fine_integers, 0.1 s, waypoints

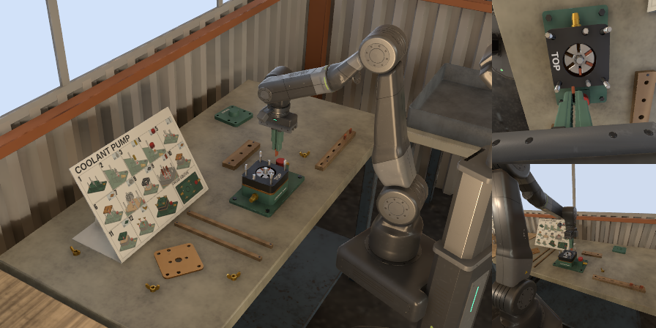R 480 88 165, 0 0 -100, 95 31 0, 4. Base. Camera -678 1226 1169, 63 -55 -55, -65 -76 1
48046,8836,16547,18430,25434,-55,356,0,0,0

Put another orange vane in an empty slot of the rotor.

47604,14476,14547,18453,25408,6,0,7,-12,0
